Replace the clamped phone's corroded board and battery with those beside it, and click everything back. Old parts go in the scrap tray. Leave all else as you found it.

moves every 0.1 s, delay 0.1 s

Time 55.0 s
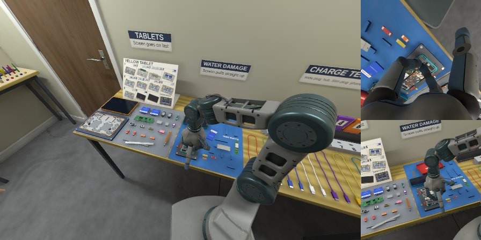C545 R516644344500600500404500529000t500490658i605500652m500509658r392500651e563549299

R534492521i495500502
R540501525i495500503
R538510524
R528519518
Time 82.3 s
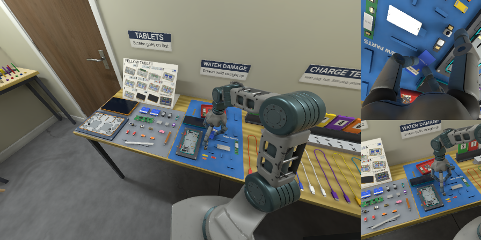C545 R547647374500600500420500560018t500481658i603500653m500518658r395500653e567553310

R483487495500542500500r498500499
R479490494500550500500
R476492494500554500500r501500500
R476494494500555500500r499500500
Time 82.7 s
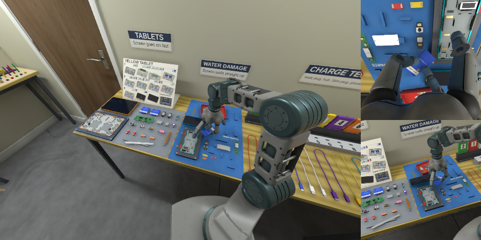C545 R540642372500600500465500594018t500481658i598500656m500518658r392500651e565551308

R477496494500555500500e494501500
R477498494500555500500r502500501
R477499493500555500500r501500500
R476500494500555500500
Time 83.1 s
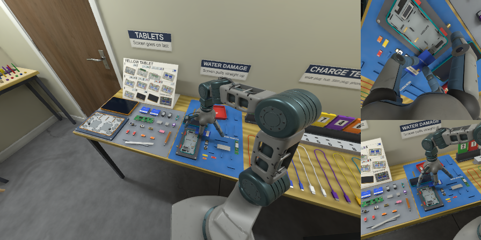C545 R530640369501600500544500590018t500481658i597500656m500518658r392500651e561551309

R477502494501555501500r502500501
R477503494501555501500r505500503
R478505494500553500500
R480507494500547500500
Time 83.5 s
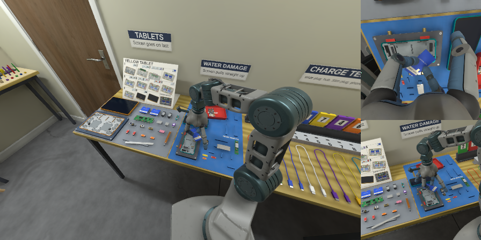C545 R520640366500600500595500530018t500481658i597500656m500518658r395500652e557551309

R484509496500537500500
R490510497500524500500
R495511499500513500500
R498509499
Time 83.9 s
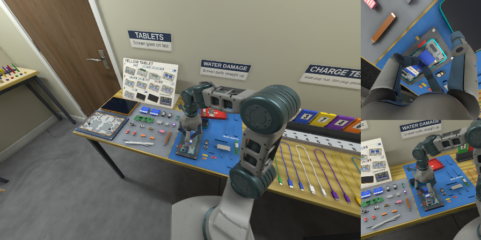C545 R514644365501600500597499475018t500481658i597500656m500518658r399500654e553551311

R500506499500501501500
hold
hold
hold
